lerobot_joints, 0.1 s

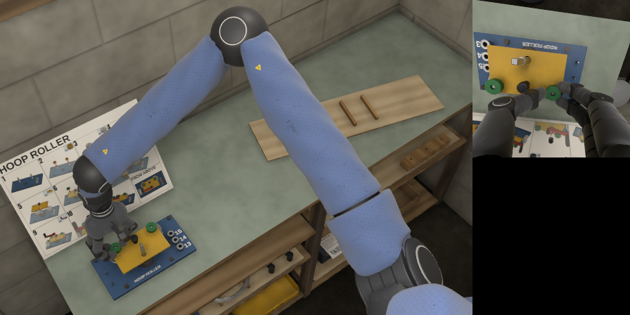R joints -44 130 21 106 -53 18 98, 701 -526 80, 0 0 -100, 80 60 0, 18, tips 0 -20 176, 15 20 178, -15 19 178. Torso joints 562. Base. Camera 376 229 1407, 0 -62 -79, -100 2 -2
{"j1.pos": -44.2, "j2.pos": 129.9, "j3.pos": 20.6, "j4.pos": 106.2, "j5.pos": -53.3, "j6.pos": 17.9, "j7.pos": 97.8, "grip.pos": 12, "thumb_x.pos": 0.0, "thumb_y.pos": -20.3, "thumb_z.pos": 176.3, "index_x.pos": 15.2, "index_y.pos": 20.1, "index_z.pos": 177.6, "middle_x.pos": -15.2, "middle_y.pos": 19.4, "middle_z.pos": 177.8, "t1.pos": 562.1, "forward.pos": 0.0, "left.pos": 0.0, "turn_left.pos": 0.0}

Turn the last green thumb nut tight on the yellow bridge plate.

{"j1.pos": -45.2, "j2.pos": 128.6, "j3.pos": 23.1, "j4.pos": 106.0, "j5.pos": -55.6, "j6.pos": 17.2, "j7.pos": 116.5, "grip.pos": 1, "thumb_x.pos": 0.0, "thumb_y.pos": 0.2, "thumb_z.pos": 167.3, "index_x.pos": 15.2, "index_y.pos": 4.1, "index_z.pos": 172.2, "middle_x.pos": -15.2, "middle_y.pos": 3.8, "middle_z.pos": 172.1, "t1.pos": 562.2, "forward.pos": 0.1, "left.pos": 0.0, "turn_left.pos": 0.0}
